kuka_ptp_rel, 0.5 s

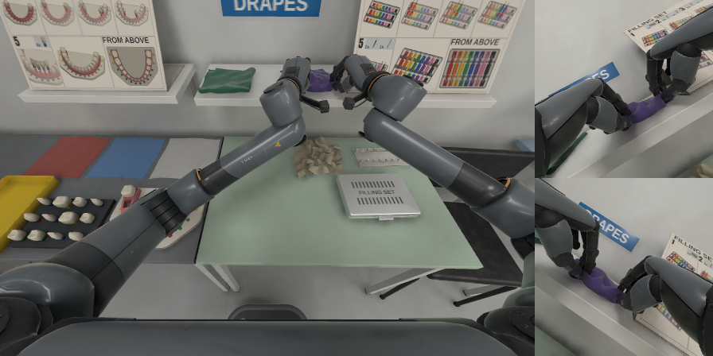R joints 34 63 -34 111 11 -35 66, 699 -201 1139, 65 21 -73, 73 11 68, 0, tips 18 42 122, 25 58 125, 6 56 124, -14 43 56. L joints 50 13 -45 90 -17 -54 67, 695 -107 1138, 66 -29 -70, -70 9 -70, 0, tips 17 -39 124, 24 -55 126, 6 -53 125, -14 -42 56. Torso joints 673. Base. Head 0 52. Camera 125 0 1421, 61 0 -79, 0 -100 0

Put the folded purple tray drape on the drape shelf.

R: PTP_REL {A1 -0.39, A2 0.91, A3 0.53, A4 1.42, A5 0.48, A6 -0.67, A7 0.21}
R: GRIP(9.1)
R: SET_thumb({thumb_x -1.4, thumb_y -20.2, thumb_z 6.1})
R: SET_index({index_x 1.0, index_y 11.7, index_z 3.1})
R: SET_middle({middle_x 0.0, middle_y 11.2, middle_z 3.6})
R: SET_ring({ring_x -0.1, ring_y -1.0, ring_z 7.4})
L: PTP_REL {A1 -0.23, A2 -0.22, A3 0.17, A4 1.07, A5 -0.32, A6 -1.21, A7 0.04}
L: SET_thumb({thumb_x -2.1, thumb_y 21.0, thumb_z 7.0})
L: SET_index({index_x 1.0, index_y -14.0, index_z 3.4})
L: SET_middle({middle_x 0.0, middle_y -12.6, middle_z 4.3})
L: SET_ring({ring_x -0.1, ring_y 2.2, ring_z 6.8})
